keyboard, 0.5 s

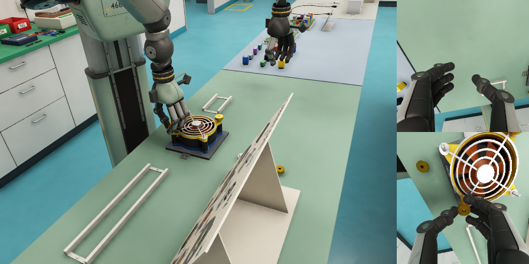R -118 493 808, 2 100 -2, 78 -3 -63, 20, tips 0 -17 144, 23 10 144, 0 20 147, -23 11 144. L 246 411 1072, -1 100 -1, -72 -1 -70, 35, tips 0 27 145, 23 -25 147, 0 -25 146, -23 -25 146. Base. Camera 573, -4 54 84, 100 8 0

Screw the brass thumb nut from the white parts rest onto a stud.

R> e39 x15 thumb 0 -5 3 index 0 2 0 middle 0 -1 0 ring 0 1 1
